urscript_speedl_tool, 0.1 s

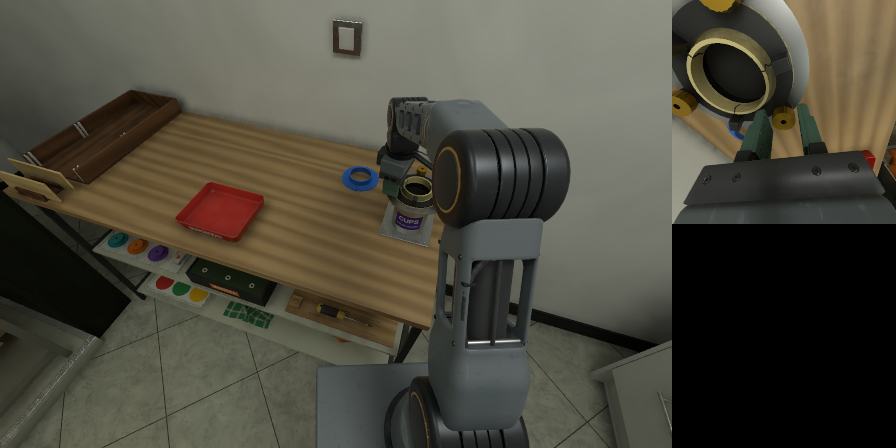R 143 502 546, 1 100 1, -48 1 -87, 33. Base. Head -2 50. Camera 661, 0 77 64, 100 0 0

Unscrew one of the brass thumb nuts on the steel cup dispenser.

speedl(in_tool([0.000, 0.000, 0.000, 0.02, -0.03, 2.09]), a=5)
rq_move(165)
set_base([0.000, 0.000, 0.00])
set_head([0.00, 0.00])
